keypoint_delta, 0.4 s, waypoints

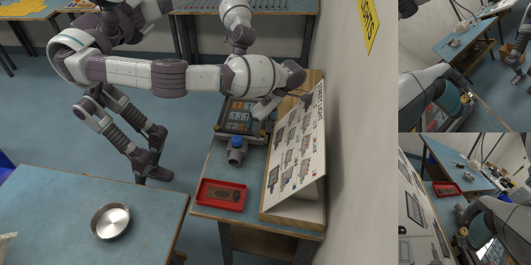R 156 852 816, 0 100 0, -94 0 -33, 31, tips 21 32 153, 34 84 155, 9 83 155. L 39 851 1113, 0 100 0, 58 0 81, 31, tips 21 -33 153, 34 -84 154, 9 -84 154. Base. Camera 1769, -8 71 70, 99 12 0

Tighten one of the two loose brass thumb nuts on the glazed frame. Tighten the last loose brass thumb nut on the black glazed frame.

R500500500488500497511500505t500507500i500492500m500493500 L500500500495501493505501508t500495500i500506500m500505500 B500500500
